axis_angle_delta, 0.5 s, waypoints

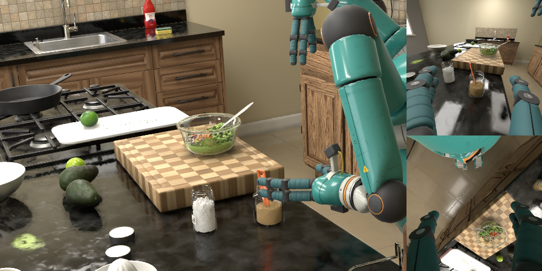R 301 42 291, 0 0 -100, 0 100 0, 126, tips 0 -75 146, 12 74 147, -12 74 147. L 224 461 129, 84 -54 -10, -54 -84 -1, 126, tips 0 75 145, 12 -74 147, -12 -74 147. Camera -106 1622 599, 39 -87 -30, -92 -38 -8

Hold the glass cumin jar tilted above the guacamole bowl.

right position: 0.0 0.0 0.0; gripper: 10.7; thumb: 0.0 1.2 0.0; index: 0.0 -1.2 0.0; middle: 0.0 -1.2 0.0
left position: 1.7 -1.5 -3.5; rotation: 0.36 -0.68 -0.64 0.2; gripper: 10.7; thumb: 0.0 -1.3 0.0; index: 0.0 1.3 0.0; middle: 0.0 1.3 0.0
